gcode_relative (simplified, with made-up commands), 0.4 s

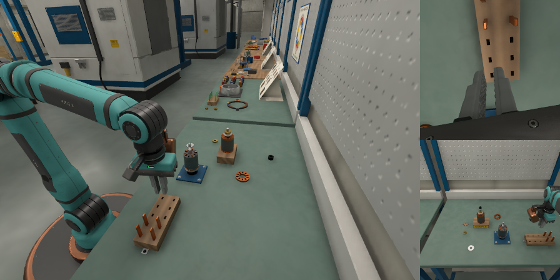R 513 39 141, 0 2 -100, -94 -33 0, 12. Camera 829 -254 555, -38 76 -52, 90 43 -3

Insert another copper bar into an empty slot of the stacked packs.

G91 G1 X7.7 Y-33.3 Z-44.6 A-0.3 B0.0 C-3.7 S11.8
